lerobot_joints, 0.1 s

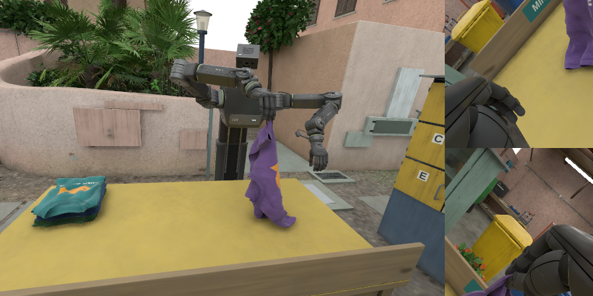R joints 122 38 -110 100 60 -47 67, 634 -92 1200, 42 11 -90, 87 24 44, 0, tips 13 36 105, 18 45 106, 3 40 107, -11 38 102, -23 39 92. L joints 108 58 -124 118 54 -48 65, 519 215 954, 0 0 -100, -98 19 0, 40, tips 12 -13 104, 18 -65 105, 4 -65 105, -11 -66 102, -24 -67 92. Torso joints 732. Base. Camera 1316 -427 1329, -92 23 -32, 22 97 7
{"right_j1.pos": 122.3, "right_j2.pos": 37.9, "right_j3.pos": -109.9, "right_j4.pos": 100.1, "right_j5.pos": 59.7, "right_j6.pos": -46.7, "right_j7.pos": 66.5, "right_grip.pos": 0, "right_thumb_x.pos": 12.9, "right_thumb_y.pos": 36.3, "right_thumb_z.pos": 104.5, "right_index_x.pos": 18.2, "right_index_y.pos": 44.8, "right_index_z.pos": 106.1, "right_middle_x.pos": 3.1, "right_middle_y.pos": 39.9, "right_middle_z.pos": 106.5, "right_ring_x.pos": -10.6, "right_ring_y.pos": 38.1, "right_ring_z.pos": 102.3, "right_little_x.pos": -23.2, "right_little_y.pos": 39.4, "right_little_z.pos": 91.7, "left_j1.pos": 108.1, "left_j2.pos": 58.0, "left_j3.pos": -123.5, "left_j4.pos": 117.5, "left_j5.pos": 54.5, "left_j6.pos": -48.0, "left_j7.pos": 65.2, "left_grip.pos": 49, "left_thumb_x.pos": 12.1, "left_thumb_y.pos": -13.2, "left_thumb_z.pos": 104.0, "left_index_x.pos": 17.6, "left_index_y.pos": -65.5, "left_index_z.pos": 105.2, "left_middle_x.pos": 3.6, "left_middle_y.pos": -65.4, "left_middle_z.pos": 105.2, "left_ring_x.pos": -10.5, "left_ring_y.pos": -66.1, "left_ring_z.pos": 102.3, "left_little_x.pos": -23.5, "left_little_y.pos": -67.2, "left_little_z.pos": 92.1, "t1.pos": 731.6, "forward.pos": 0.0, "left.pos": 0.0, "turn_left.pos": 0.0}

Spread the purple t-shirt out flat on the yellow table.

{"right_j1.pos": 120.8, "right_j2.pos": 43.5, "right_j3.pos": -112.5, "right_j4.pos": 102.2, "right_j5.pos": 58.9, "right_j6.pos": -45.8, "right_j7.pos": 65.2, "right_grip.pos": 0, "right_thumb_x.pos": 17.6, "right_thumb_y.pos": 71.8, "right_thumb_z.pos": 82.5, "right_index_x.pos": 16.0, "right_index_y.pos": 23.1, "right_index_z.pos": 94.5, "right_middle_x.pos": 4.9, "right_middle_y.pos": 28.0, "right_middle_z.pos": 99.1, "right_ring_x.pos": -10.5, "right_ring_y.pos": 38.3, "right_ring_z.pos": 102.3, "right_little_x.pos": -23.4, "right_little_y.pos": 40.2, "right_little_z.pos": 91.7, "left_j1.pos": 108.1, "left_j2.pos": 58.0, "left_j3.pos": -123.5, "left_j4.pos": 117.6, "left_j5.pos": 54.4, "left_j6.pos": -48.0, "left_j7.pos": 65.2, "left_grip.pos": 49, "left_thumb_x.pos": 12.2, "left_thumb_y.pos": -13.0, "left_thumb_z.pos": 104.0, "left_index_x.pos": 17.6, "left_index_y.pos": -65.6, "left_index_z.pos": 105.2, "left_middle_x.pos": 3.6, "left_middle_y.pos": -65.0, "left_middle_z.pos": 105.2, "left_ring_x.pos": -10.5, "left_ring_y.pos": -65.9, "left_ring_z.pos": 102.3, "left_little_x.pos": -23.5, "left_little_y.pos": -67.2, "left_little_z.pos": 92.1, "t1.pos": 731.8, "forward.pos": 0.0, "left.pos": 0.0, "turn_left.pos": 0.0}
